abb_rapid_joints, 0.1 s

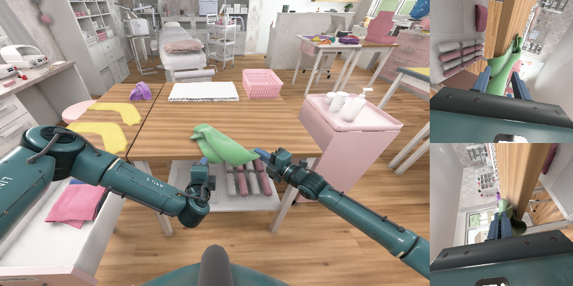R joints 25 45 -47 95 32 1 -77, 579 -159 846, 81 58 -10, -5 -11 -99, 3. L joints 81 17 -124 108 -3 -85 33, 518 36 832, 94 -7 -32, 32 1 95, 45. Torso joints 343. Base. Head 0 40. Camera 114 0 1281, 77 0 -64, 0 -100 0
T_ROB_R: MoveAbsJ [25.0,45.0,-46.6,95.0,32.0,0.9,-76.6], vmax, fine, tool0;
T_ROB_R: g_MoveTo 3.0;
T_ROB_L: MoveAbsJ [81.1,16.9,-124.1,107.8,-3.3,-84.9,33.4], vmax, fine, tool0;
T_ROB_L: g_MoveTo 44.7;
Set_torso [343.3];
Set_base [0.0,0.0,0.0];
Set_head [0.1,40.1];

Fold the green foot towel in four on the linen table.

T_ROB_R: MoveAbsJ [27.7,44.7,-48.8,92.9,32.4,1.5,-75.7], vmax, fine, tool0;
T_ROB_R: g_MoveTo 0.0;
T_ROB_L: MoveAbsJ [81.3,16.9,-123.8,106.1,-3.0,-83.0,33.1], vmax, fine, tool0;
Set_base [-9.2,0.0,0.0];
